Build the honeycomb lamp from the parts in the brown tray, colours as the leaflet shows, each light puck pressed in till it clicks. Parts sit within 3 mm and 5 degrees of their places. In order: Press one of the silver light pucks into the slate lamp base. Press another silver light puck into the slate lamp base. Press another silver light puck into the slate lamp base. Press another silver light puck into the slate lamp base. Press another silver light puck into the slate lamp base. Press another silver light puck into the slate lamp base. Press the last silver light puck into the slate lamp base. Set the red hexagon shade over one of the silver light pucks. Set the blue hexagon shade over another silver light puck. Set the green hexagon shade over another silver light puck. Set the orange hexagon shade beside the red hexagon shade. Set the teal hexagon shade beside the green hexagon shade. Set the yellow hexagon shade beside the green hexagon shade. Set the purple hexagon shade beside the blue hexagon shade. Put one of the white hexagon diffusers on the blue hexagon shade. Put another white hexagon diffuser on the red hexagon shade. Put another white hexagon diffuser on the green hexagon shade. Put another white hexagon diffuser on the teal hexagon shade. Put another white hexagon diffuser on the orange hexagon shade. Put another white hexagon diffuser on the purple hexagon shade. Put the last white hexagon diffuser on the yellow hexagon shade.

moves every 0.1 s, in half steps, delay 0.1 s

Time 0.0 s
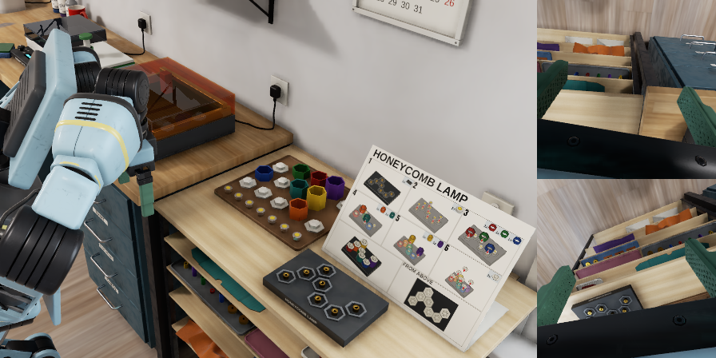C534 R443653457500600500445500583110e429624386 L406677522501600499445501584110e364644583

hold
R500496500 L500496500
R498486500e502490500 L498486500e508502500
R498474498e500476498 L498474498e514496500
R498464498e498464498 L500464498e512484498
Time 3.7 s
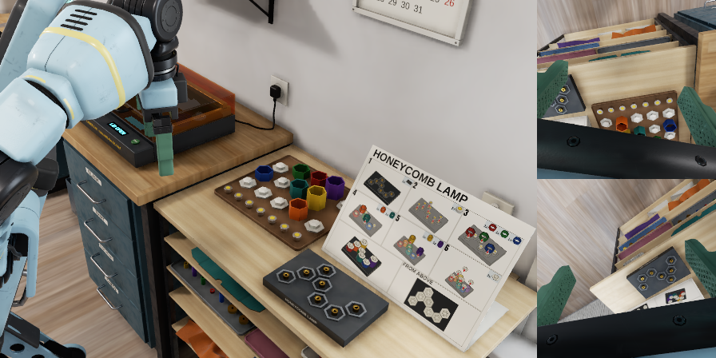C534 R464611426500600500470500595110e428582366 L446636500500600499470501596110e419616567

B543472423
B543473424
B541475428
B537477434
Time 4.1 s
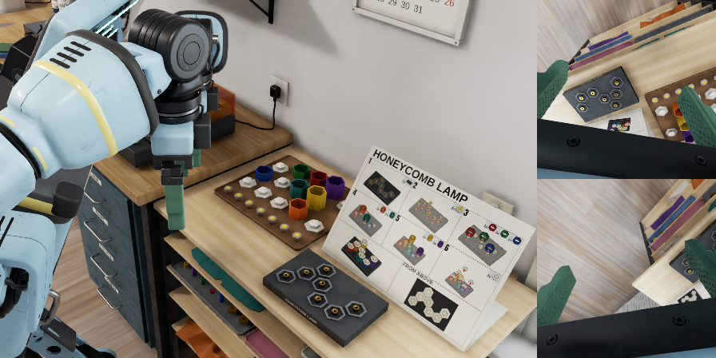C534 R475612397500600500493500600110e425582346 L474636472500600499493501600110e463616544

B533480442
B528483450
B522487460
B516491471
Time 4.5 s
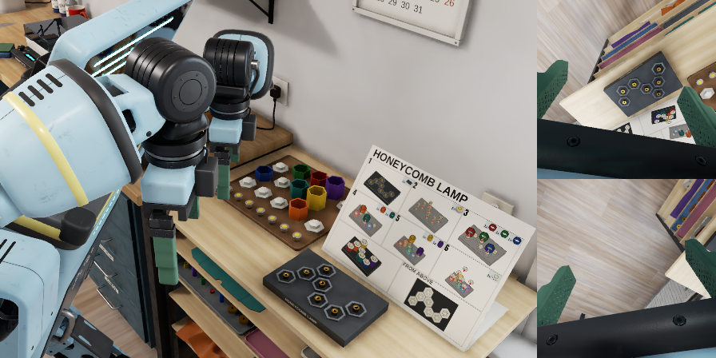C534 R478612374500600501510499600110e420582332 L490636449500600500510500599110e493616520

B510495484
hold
hold
hold
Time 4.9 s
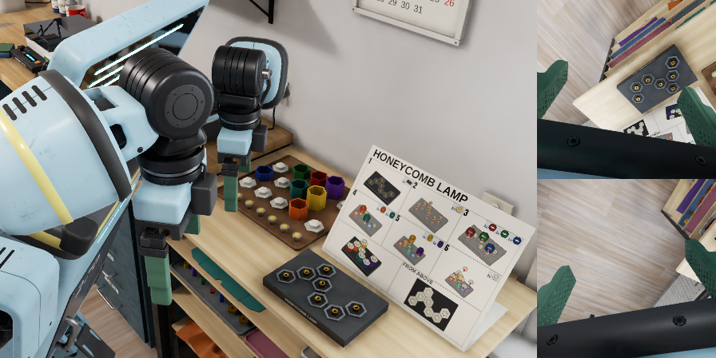C534 R478612369500600500514500599110e418582328 L493636443500600499514501599110e502616511

hold
hold
L508514514500498500460e498502524
L514530534500496500460e492498552
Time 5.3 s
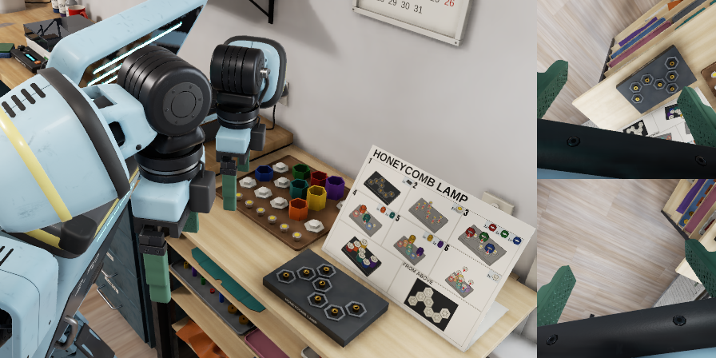C534 R478612369500600500514500599110e418582328 L493636444500600499514501599109e501616512

L520548552500492500460e484494576
L526558564500486500460e474490592
L530566570500482500460e468492594
L530566572500480500473e472512588
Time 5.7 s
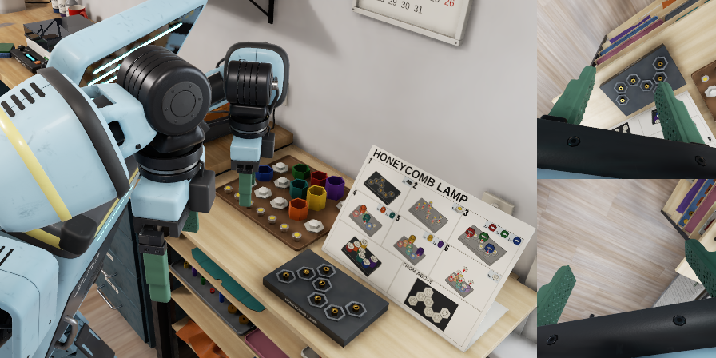C534 R478611369500600500514500599110e418582328 L498647455500600499506500600052e498615527

L530568572500478500500e480536580
L530568570500476500500e482544570
L532568572500476500500
L530568572500476500500
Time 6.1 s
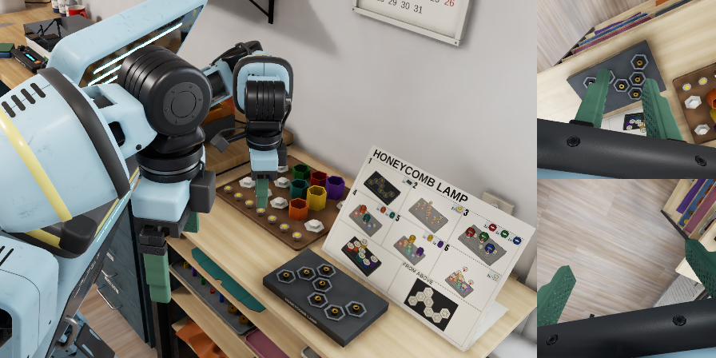C534 R478611369500600500514500599110e418582328 L505662471500600499489501599033e493620544

L530568570500474500500
L530568570500474500500
L530568570502474500500
L530568570502474500500
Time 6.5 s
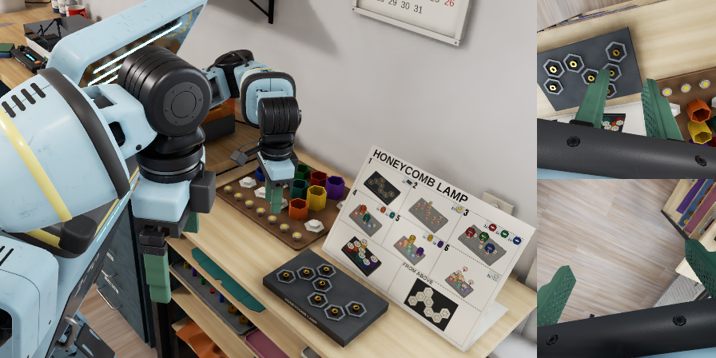C534 R478611369500600500514500599110e418582328 L511677487500600499470501595033e487631557

L530568568500474500500
L530570570500474500500
L528570568500476500500
L528570568500476498500
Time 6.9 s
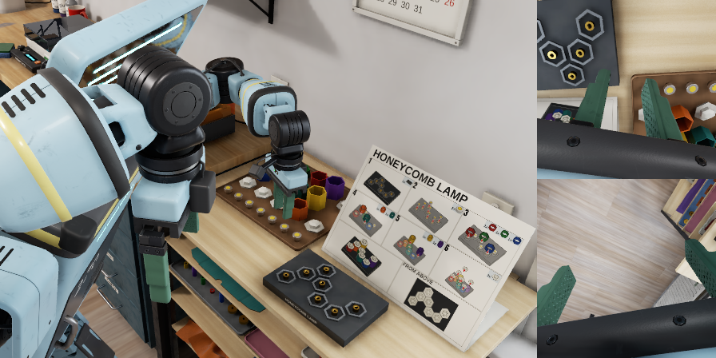C534 R478611369500600500514500599110e418582328 L517692502499600500452500588033e479639567

L528572568500478498500
L530570566500480500500
L528570564502482500500
L526570558502484500500
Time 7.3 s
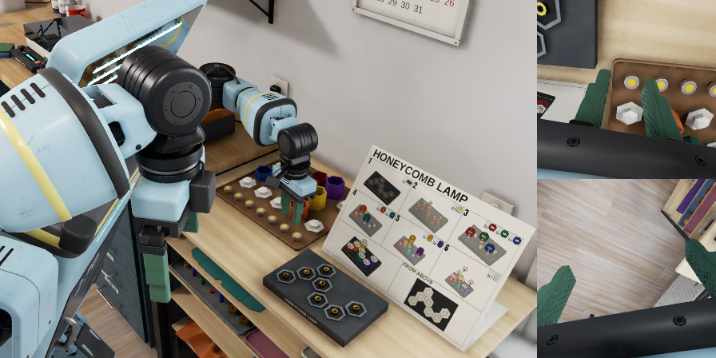C534 R478611369500600500514500599110e418582328 L524708516500600500439500579033e472646572

L518556542500490498500
L510540526
L504520512500498500500
L502506502
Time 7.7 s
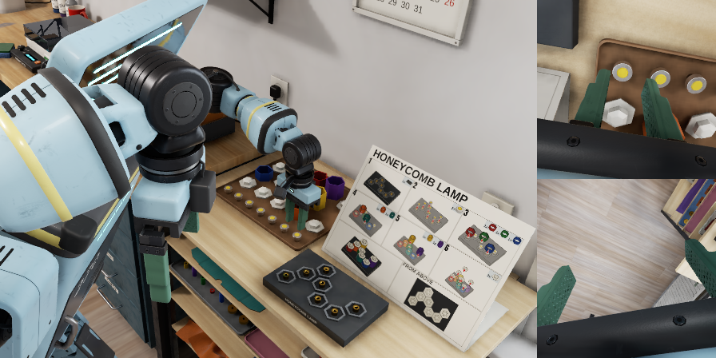C534 R478611369500600500514500599110e418582328 L527719525500600500434500575033e470650574

hold
hold
L506520500e506498496
L512538502
